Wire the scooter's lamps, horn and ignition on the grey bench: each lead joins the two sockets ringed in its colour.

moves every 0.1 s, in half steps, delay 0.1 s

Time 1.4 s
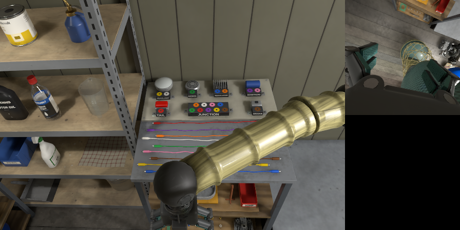C547 R490680319501600500600499500112e599628371

hold
B500500505
B500500518
R498500499 B500500535
B500500550
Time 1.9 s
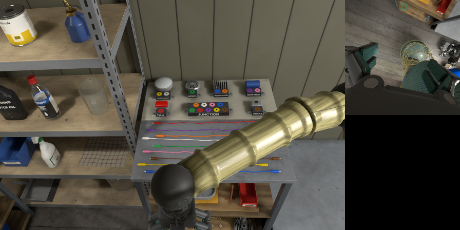C547 R488680316500600500600500503112e597628371

B500500559
R499500497 B500500565
B500500565
B500500559
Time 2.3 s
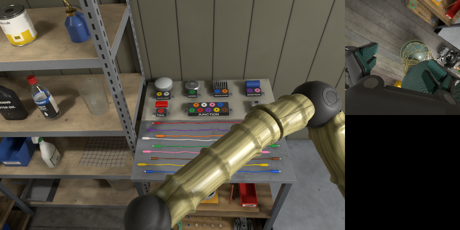C547 R477680299501600500598499521112e575628373

B500500548
B500500534
B500500517
R502500504 B506500501
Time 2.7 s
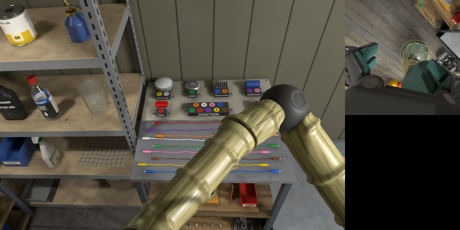C547 R471680286501600500594499534112e556627372

B518500487
B533499477
B545499469
B552498465
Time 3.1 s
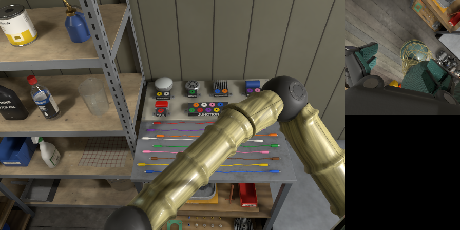C547 R470680301501600500596499529112e557627380

B553498464
B549498468
B539499475
B526499484
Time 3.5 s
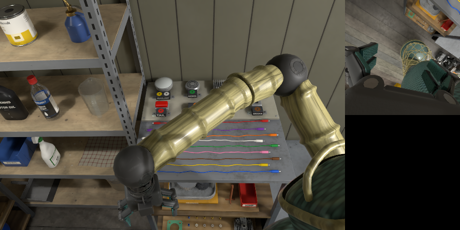C547 R469681333501600500598499519112e565628402

hold
hold
hold
hold
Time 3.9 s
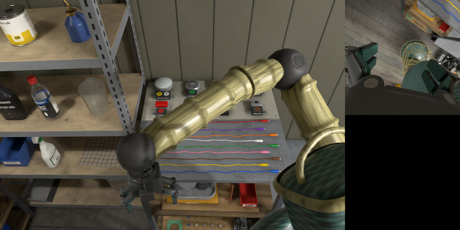C547 R469680338501600500598499518112e567628409

R501500503
hold
hold
hold
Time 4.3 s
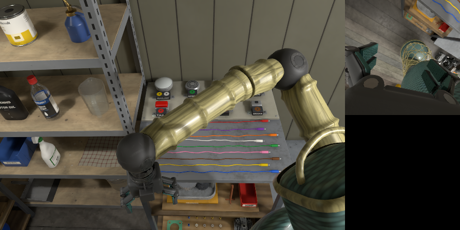C547 R469680338501600500598499518112e567628409

hold
hold
R498502499
R495506501501502503500
R489512503500504507500e506492497
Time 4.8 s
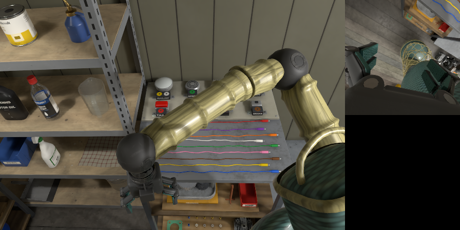C547 R469680338501600500598499518112e567628408

R486516504499504509500e510486494
R483518502501504510500e507486495
R478522506502506513500e509486493
R474526508501506514500e513484494
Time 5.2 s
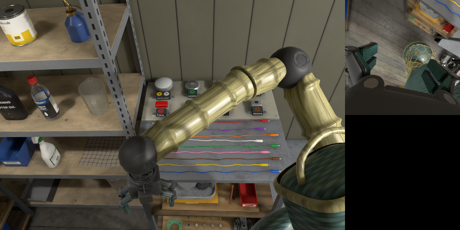C547 R466684339495600500599505515112e568626408

R476528509500506516500e516482493
R474530513501506519500e517480491
R470530515501506522500e519478491
R469530517500506523500e519476491
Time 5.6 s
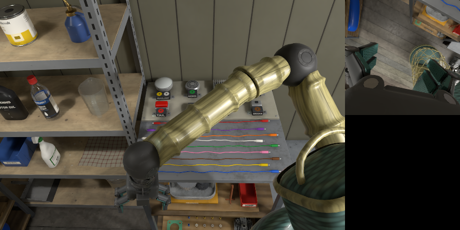C547 R461690341483599502598517510112e571622406

R471530518500504523500e520474489
R473530522499504525500e522472485
R474530524499502525500e525472485
R475528527499500525500e525470485
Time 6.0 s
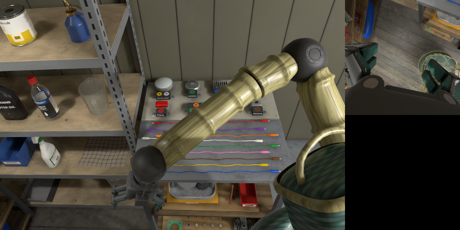C547 R454697345466594502594533506112e575616403

R478528529498498527500e524470482
R481524533498496527500e526468480
R486522536499494525500e523468476
R488520540502492524500e522466474
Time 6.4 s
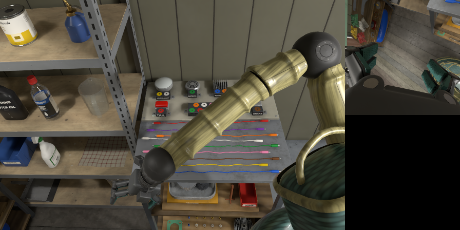C547 R449704352449586501586551507112e580610399

R494520543502488524500e521466473
R500516544501486522500e522466471
R509514544502484520500e520468470
R516512544503482518500e519468467
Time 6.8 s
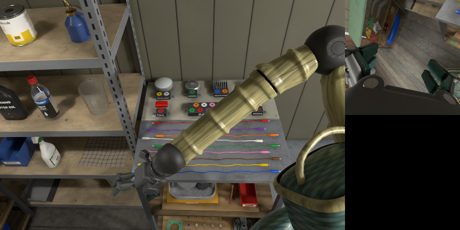C547 R448708361435576496575565514112e584603393

R524508542503482515500e517468466
R531506539501482514500e518470469
R538506534500480512500e516472468
R543504530499480509500e516474468
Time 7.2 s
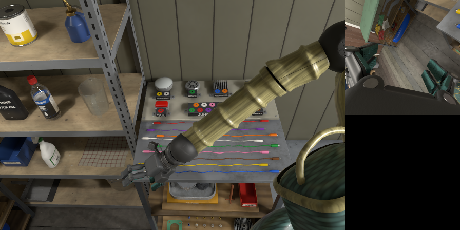C547 R453710370427567488563574524112e589596387

R550502525498480508500e515474467
R554498522496482507500e512472463
R556496519497482505500e513474466
R558496515496482502500e512478468
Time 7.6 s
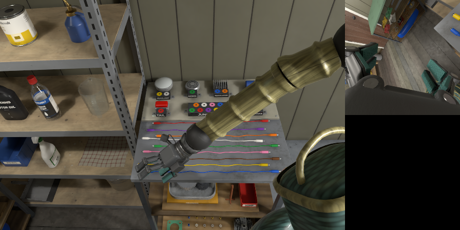C547 R463710376425561476553578532112e593591380

R559494514495484501500e512478468
R558494511495484501500e508480470
R556492507496486500500e509482473
R551492504496488500500e508486475
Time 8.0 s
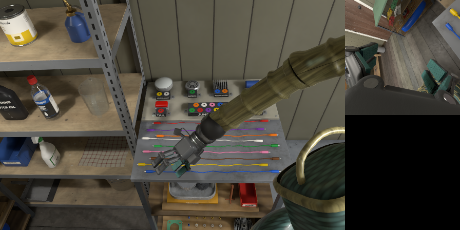C547 R477709379427558464547581536112e596586374

R546492504494488499500e506488478
R542494504495490497500e504490481
R536494502497492498500e505492484
R528494500496492500500e503494488
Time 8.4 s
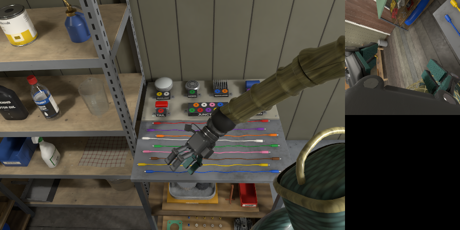C547 R487707381431557456544582536112e599583370

R522496501e501496491
R513498501498496499500
R507498500
hold
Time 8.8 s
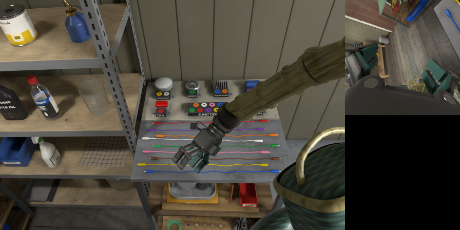C547 R493706381433556452543583536112e600582368

hold
R509498508501492491460
R522498518499484481460
R539498532501474470460e435492460
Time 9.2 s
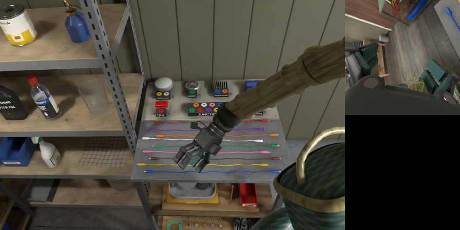C547 R494705382436558450544582537108e598582366

R556498547503466460460e438500475
R569498557503460451462e453512501
R579502563505458447500e464520523
R580504565508456447500e467524532
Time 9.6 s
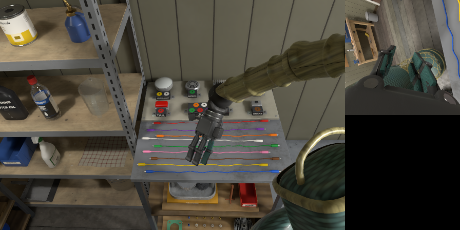C547 R505705390467572439555567550032e587582362

R577504563508456447500e475528546
R576506561508456447500e474532545
R576510561510454448500e470532543
R575514558510454448500e470534543
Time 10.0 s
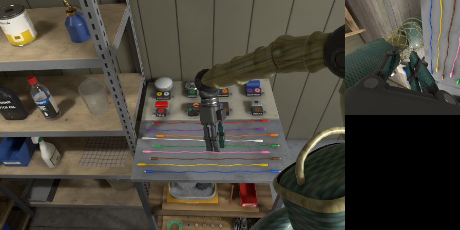C547 R523705404516579441556542571030e582587370

R575516558510454448500e462534533
R576520556510452448500e446532517
R577522554510454448500e456534523
R577528554511454449500e456534523
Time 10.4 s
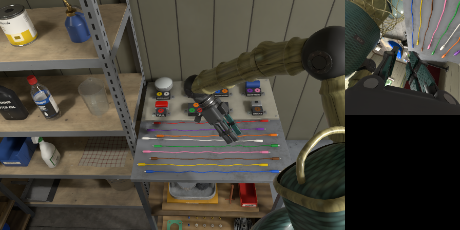C547 R539709417562567460539518590030e574595378

R580538554509456452500e462538529
R582548550507460456500e475544543
R579556546504466461500e472546539
R570560539502478476500
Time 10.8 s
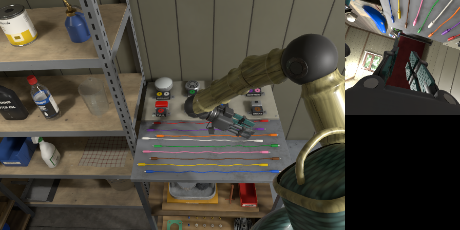C547 R557716428590541487513502599030e568603385

R555558525502490489500
R537546512
R520534505
R506516501
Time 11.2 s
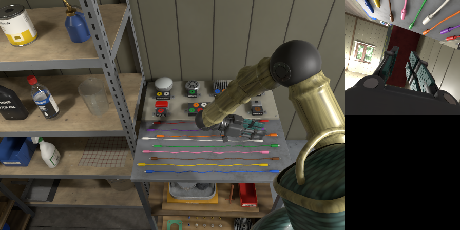C547 R569728434595531496504500600030e564610391

R500504500
hold
hold
R509510501500500500516
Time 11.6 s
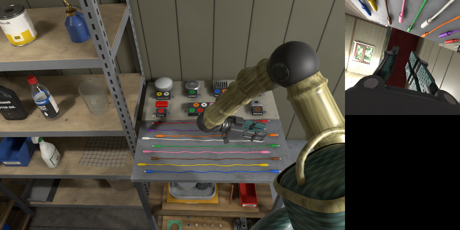C547 R570730435595531497503500600030e564611392

R519522499e511512520
R530538501500502500500e542524548
R537548501e548532556
R536546502e528528539
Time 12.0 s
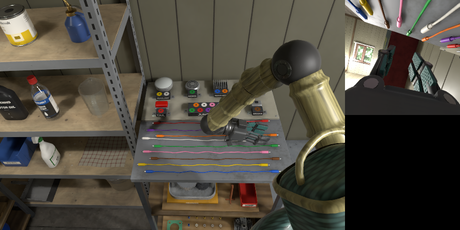C547 R575737435595531496504500600046e568614398

R528536500500502500500
R519526499
R513516501
R507508500
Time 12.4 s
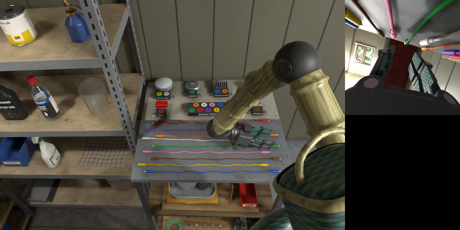C547 R580744435595531495505500600046e571619404

hold
hold
hold
R502500501500500500476
R504502500501500503500
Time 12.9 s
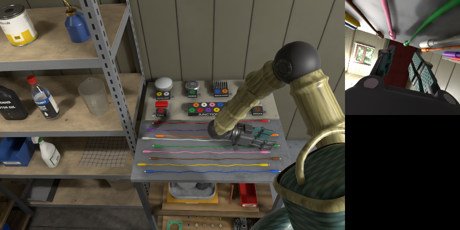C547 R581745435595531495505500600046e571620404

R507504500501500505500
R510504499500500507500
R510504499
R509504501500500504500
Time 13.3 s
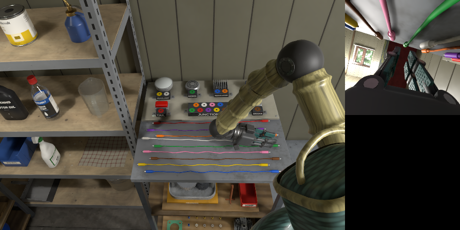C547 R582745435594534495505500600022e574619405

R509504501500500507500
R509504501
R507508500
R503510499
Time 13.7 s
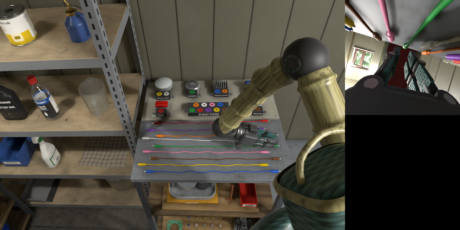C547 R585746435593538495505500600022e577618405

R503510499
R503510499
R503512499
R503512499e506508510
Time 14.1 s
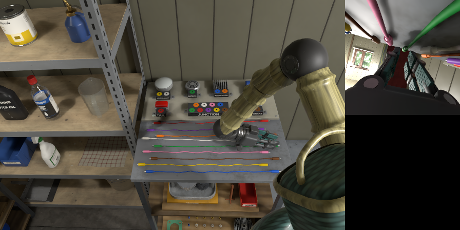C547 R585749435593537495505500600022e576619406

R503510499
R500500500
hold
hold
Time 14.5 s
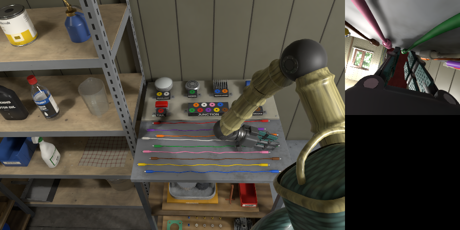C547 R586750435593537495505500600022e577620407

hold
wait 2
R500500500500500500478
hold
hold
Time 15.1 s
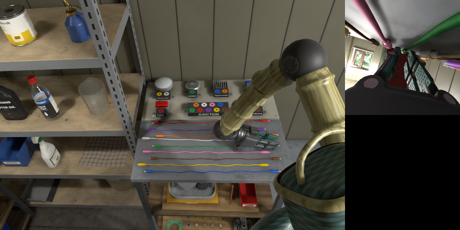C547 R586750435593537495505500600019e577620407

hold
hold
hold
R493476500
R484448504501500503500
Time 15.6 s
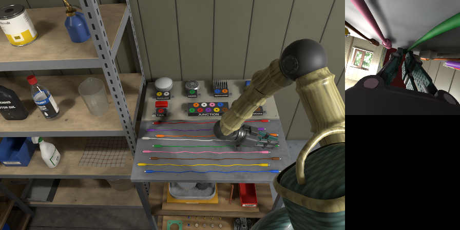C547 R586749435593537495505500600010e577620407

R469422514501502510500
R455408525501504519500e550438462
R444410537502506536500e582440467
R437420544505508551500e602448476
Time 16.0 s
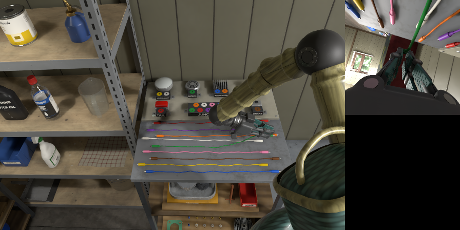C547 R577732439588548494507500600010e583610400

R433432551507510560500e612464487
R429446554508512562500e612480498
R428462555508512565500
R425472556510514566500
